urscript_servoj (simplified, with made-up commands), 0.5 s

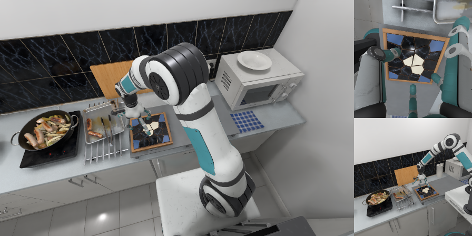R joints -30 31 102 0 47 76, 529 271 210, 0 0 -100, 69 -72 0, 95, tips 0 -55 147, 109 -35 133, 32 45 147, -33 45 146, -109 -36 132. Torso joints 861. Base. Camera 13 171 898, 57 -14 -81, -24 -97 0
servoj([-0.5201, 0.5476, 1.7734, 0.0035, 0.8179, 1.3217])
rq_move(102)
set_thumb([0.000, -0.055, 0.147])
set_index([0.109, -0.035, 0.133])
set_middle([0.032, 0.045, 0.147])
set_ring([-0.033, 0.045, 0.146])
set_little([-0.109, -0.036, 0.132])
set_torso([0.861])
set_base([0.000, 0.000, 0.0000])

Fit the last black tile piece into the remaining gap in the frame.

servoj([-0.5210, 0.5448, 1.7751, 0.0029, 0.8227, 1.3201])
set_index([0.112, -0.036, 0.129])
set_little([-0.113, -0.037, 0.129])
